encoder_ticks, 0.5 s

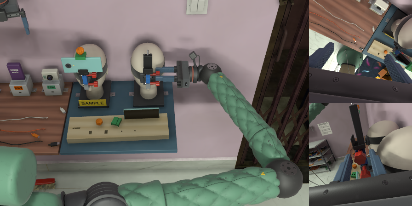R joints -38 82 39 103 -6 66 90, 624 -553 238, 27 96 1, 96 -27 2, 37. L joints 122 20 -96 84 -61 98 -116, 770 -43 437, 0 0 -100, 0 -100 0, 110. Torso joints 525. Camera -385 -261 1184, 66 -18 -73, -27 -96 -1
1612,2980,2487,3221,1977,2801,3069,37,3433,2273,950,2999,1352,3158,729,110,525

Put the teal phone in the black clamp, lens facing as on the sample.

1613,2968,2498,3209,1958,2821,3082,37,3433,2273,950,2999,1352,3158,729,110,525
